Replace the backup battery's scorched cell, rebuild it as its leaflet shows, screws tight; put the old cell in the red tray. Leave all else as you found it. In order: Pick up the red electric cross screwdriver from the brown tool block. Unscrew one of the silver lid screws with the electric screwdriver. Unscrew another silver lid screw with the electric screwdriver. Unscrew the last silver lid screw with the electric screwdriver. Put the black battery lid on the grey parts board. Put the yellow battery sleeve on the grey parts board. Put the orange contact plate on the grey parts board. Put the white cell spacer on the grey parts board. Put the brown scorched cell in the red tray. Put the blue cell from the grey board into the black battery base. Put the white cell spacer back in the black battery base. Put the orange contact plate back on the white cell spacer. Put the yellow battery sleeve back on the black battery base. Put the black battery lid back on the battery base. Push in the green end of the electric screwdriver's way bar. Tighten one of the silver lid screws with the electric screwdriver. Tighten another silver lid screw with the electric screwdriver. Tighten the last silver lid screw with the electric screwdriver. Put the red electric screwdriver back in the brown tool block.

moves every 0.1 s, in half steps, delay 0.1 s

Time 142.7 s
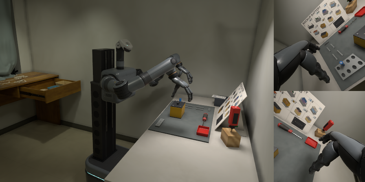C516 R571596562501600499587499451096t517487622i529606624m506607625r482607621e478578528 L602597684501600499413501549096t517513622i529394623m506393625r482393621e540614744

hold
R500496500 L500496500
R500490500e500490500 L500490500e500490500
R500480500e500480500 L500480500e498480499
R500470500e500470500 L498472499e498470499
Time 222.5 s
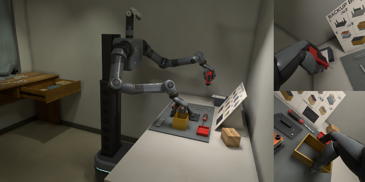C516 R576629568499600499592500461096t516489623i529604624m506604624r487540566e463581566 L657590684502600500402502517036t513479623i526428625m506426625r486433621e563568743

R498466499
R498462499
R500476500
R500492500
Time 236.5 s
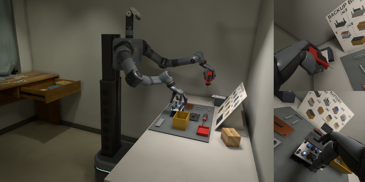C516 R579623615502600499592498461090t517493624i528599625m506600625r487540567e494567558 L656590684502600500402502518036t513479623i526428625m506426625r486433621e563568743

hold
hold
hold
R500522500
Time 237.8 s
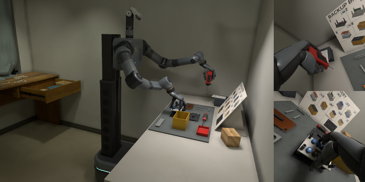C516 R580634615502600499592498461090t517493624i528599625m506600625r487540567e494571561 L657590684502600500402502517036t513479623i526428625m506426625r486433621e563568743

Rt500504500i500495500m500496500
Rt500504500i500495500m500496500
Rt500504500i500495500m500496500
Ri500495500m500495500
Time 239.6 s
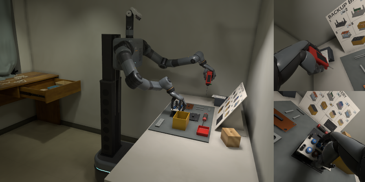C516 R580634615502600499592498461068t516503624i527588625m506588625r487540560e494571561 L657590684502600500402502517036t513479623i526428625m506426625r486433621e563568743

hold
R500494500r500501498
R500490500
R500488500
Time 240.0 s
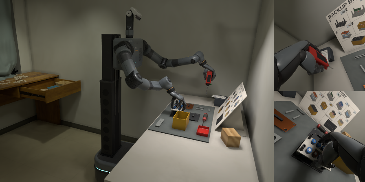C516 R580634615502600499592498461068t516503624i527588625m506588625r487542557e494570561 L657590684502600500402502517036t513479623i526428625m506426625r486433621e563568743

R498488499
R498488499
R500488500
R500488500
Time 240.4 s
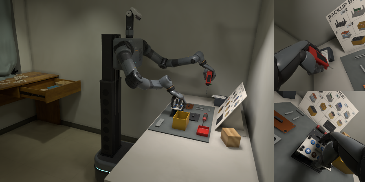C516 R580631615502600499592498461068t516503624i527588625m506588624r486542556e494570560 L657590684502600500402502517036t513479623i526428625m506426625r486433621e563568743

R500488500
R498488499
R498488499
R500488500
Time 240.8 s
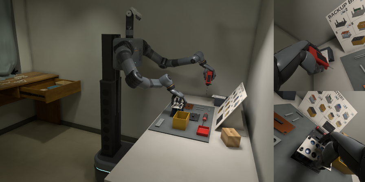C516 R580629615502600499592498461068t516503624i527588625m506588624r486542556e494569560 L657590684502600500402502517036t513479623i526428625m506426625r486433621e563568743

R500488500
R498488499
R498488499
R500488500
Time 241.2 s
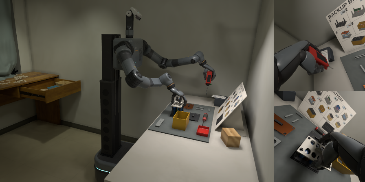C516 R580627615502600499592498461068t516503624i527588625m506588624r486542556e494568559 L657590684502600500402502517036t513479623i526428625m506426625r486433621e563568743

R500488500
R497490501
R497490501
hold
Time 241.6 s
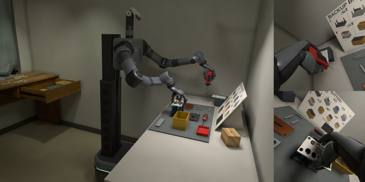C516 R580624615502600499592498461068t516503624i527587625m506588624r486542556e494568559 L657590684502600500402502517036t513479623i526428625m506426625r486433621e563568743

R500496500
hold
hold
hold
R469500469e467480474
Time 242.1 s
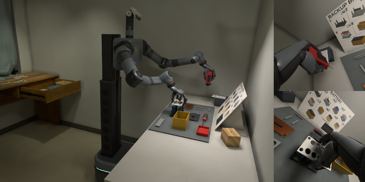C516 R580624615502600499592498461068t516503624i527587625m506588624r486542556e494567559 L657590684502600500402502517036t513479623i526428625m506426625r486433621e563568743

R439498436502500501500e428460453
R427498422e410452450
R427498422501500498500e412444457
R431500424e413436464
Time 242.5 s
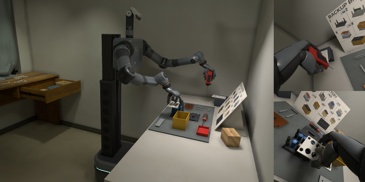C516 R568623602502600500592498461068t516503624i527587625m506588624r486542556e482561551 L656590684502600500402502518036t513479623i526428625m506426625r486433621e563568743

R432500426502500501500e417426472
R432500426e424416479
R430500426500502500500
R430504426501502498500
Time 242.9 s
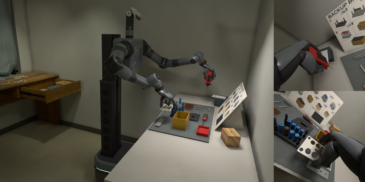C516 R553623585502600500592498461068t516503624i527587625m506588624r486542556e463544544 L657590684502600500402502517036t513479623i526428625m506426625r486433621e563568743

R436516432
R459544456
R483570483
R496582494
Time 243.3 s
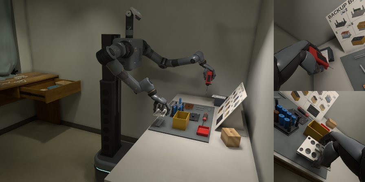C516 R542628574503600501592497461068t516503624i527587625m506588624r486542556e453532544 L656590684503600500402502518036t513479623i526428625m506426625r486433621e563568743

R498578499
R497552501t504530497m500485498r500501500e510540506
R497528501500500500500e507518503
R500510500
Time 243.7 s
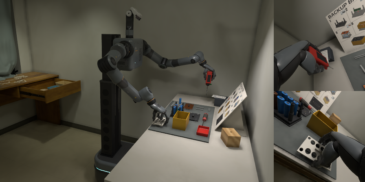C516 R542644573503600501592498461068t517503624i527587625m506588624r486542556e454544546 L657590684502600500402502517036t513479623i526428625m506426625r486433621e563568743

hold
hold
Rt501530497m500486498
Rt501523499i499488500m500489499
Rt500508500i500496500m500496500
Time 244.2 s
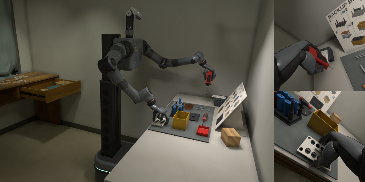C516 R542645573503600501592498461068t518503624i527588625m506587624r486543556e454545546 L657590684502600500402502517036t513479623i526428625m506426625r486433621e563568743

Rt501500500i500501500m500501500
Rt501499500i500501500m500501500
Rt500499500i500502500m500502500
Rt500498500i500502500m500502500
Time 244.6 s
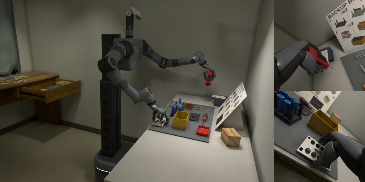C516 R542645573503600501592498461072t518500623i527589625m506589625r486543556e454545546 L657590684502600500402502517036t513479623i526428625m506426625r486433621e563568743

Rt500495500i501506500m500506500r500499502
Rt499492500i501509500m500510500r500499505
Rt499495500i501508500r500499505
Rr500499505
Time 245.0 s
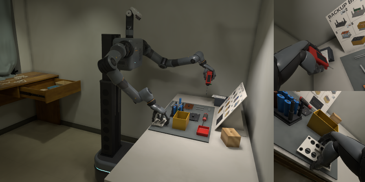C516 R542645573503600501592498461087t517494623i528597625m506597625r487542560e454545546 L657590684502600500402502517036t513479623i526428625m506426625r486433621e563568743

R500498500r500499505
R500490500r500499504
R500480500r500499503
R498466499
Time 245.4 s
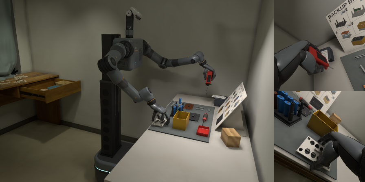C516 R542644573503600501592498461090t517493623i528600625m506600625r487541565e454545546 L657590684502600500402502517036t513479623i526428625m506426625r486433621e563568743

R498460499
R500474500
hold
hold
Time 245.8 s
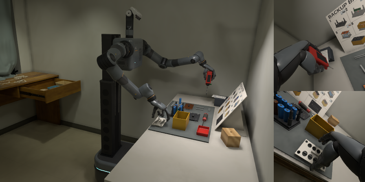C516 R542638573503600501592498461090t517493623i528600625m506600625r487540566e453539545 L657590684502600500402502517036t513479623i526428625m506426625r486433621e563568743

hold
hold
R500458500t500504500i500497500m500497500
R503420503t500510500i499491500m500492500
R517420524t500513500i499488500m500488500
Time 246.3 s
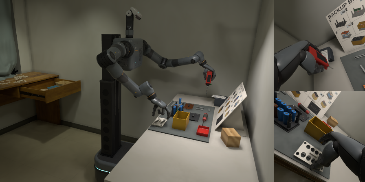C516 R542632573503600501592498461086t517496623i528598625m506598625r487540566e453537545 L657590684502600500402502517036t513479623i526428625m506426625r486433621e563568743

R531442546t500512500i499489500m500488500
R546470563499500502500t500513500i499488500m500488500
R555490573t500513500i499488500m500488500e558576499
R556498577499498502500t500512500i499489500m500488500
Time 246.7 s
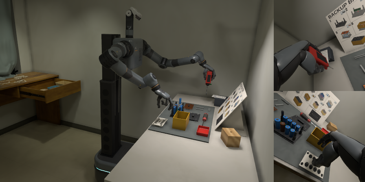C516 R550621584502600501592498461054t517512624i527582625m506583625r487540566e457536544 L656590684502600500402502517036t513479623i526428625m506426625r486433621e563568743

R558498578t500510500i499488500m500488500
R557498580499500502500t500509500i499489500m500489500
R555500579t500508500i499494500m500494500
R556500577t500502500i500496500m500496500e584560537
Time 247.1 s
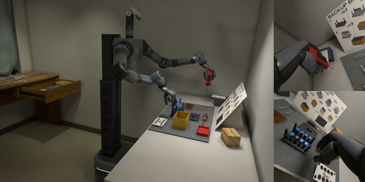C516 R562621602501600501592500461027t517524624i525568625m506568625r487540566e473554547 L657590684502600500402502517036t513479623i526428625m506426625r486433621e563568743

R556500576i500499500m500499500e585550542
R552510572499498502500t500503499i500496499m500497499e574544546
R541520559t500501500i500499500m500499500e560536545
R523514535t500503499i500498499m500498499
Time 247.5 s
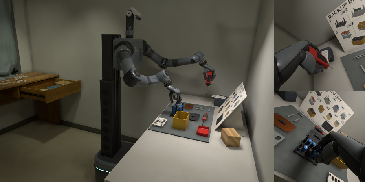C516 R574623618499600500592501462021t517527623i525565624m506565624r487540566e491566557 L657590684502600500402502517036t513479623i526428625m506426625r486433621e563568743

R506504511t500506499i500497499m500497499r500500498
R498500499t500501500i500501500m500501500r500500501
Rt500499501r500500501
Rm500502501
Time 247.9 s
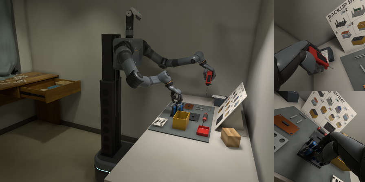C516 R576624620500600500592500462017t517530623i525564624m506564624r487540566e495569560 L657590684502600500402502517036t513479623i526428625m506426625r486433621e563568743

R500500500
hold
hold
R498514499
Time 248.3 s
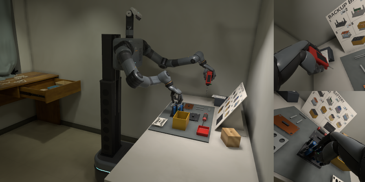C516 R576624620500600500592500462021t517528624i525565624m506566625r487540567e495569560 L657590684502600500402502517036t513479623i526428625m506426625r486433621e563568743

R498528499
R498526499
R498520499
R498516499
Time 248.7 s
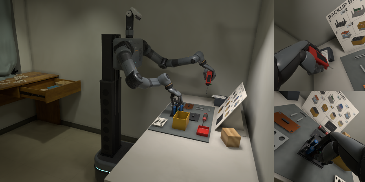C516 R576629620500600500592500462021t517528624i525565624m506566625r487540567e494571561 L657590684502600500402502517036t513479623i526428625m506426625r486433621e563568743

R498514499
R500508500
hold
R500500500
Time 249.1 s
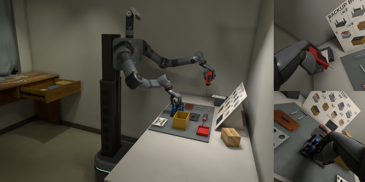C516 R576632620500600500592500462021t517528624i525565624m506565625r487540567e494572562 L657590684502600500402502517036t513479623i526428625m506426625r486433621e563568743

hold
Lt505468490m500514495
Rt500504500i500498500m500497500
Rt500506500i500496500m500495500
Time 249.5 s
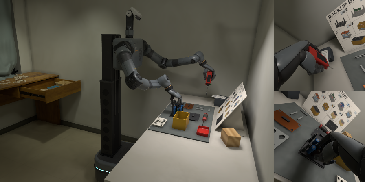C516 R576632620500600500592500462020t517528624i525565624m506565625r487540567e494572562 L657590684502600500402502517036t513479623i526428625m506426625r486433621e563568743

Ri500496500m500495500
Rt500505500i500496500m500495500
Rt500500499i500501500m500495500
Ri500501500m500494500
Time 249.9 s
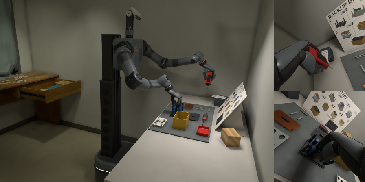C516 R576632620500600500592500462012t517532624i525562625m506560625r487540567e494572562 L657590684502600500402502517036t512479623i526428625m506426625r486433621e563568743

R498500499t500507498i500496499m500498499r500500499
Rt501513497i499493499m500497498r500500497
Rt501510498i500495499m500500498
Rt501510497i500495498m500498498r500500497
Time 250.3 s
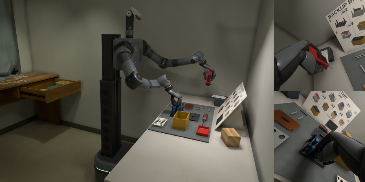C516 R576632620500600500592500462009t517534623i525563625m506558625r487540565e493572562 L657590684502600500402502517036t512479623i526428625m506426625r486433621e563568743

Rt501511497i499492498m500496498r500500497
Rr500500497
Rt502511497r500500497
Ri499492497r500500497
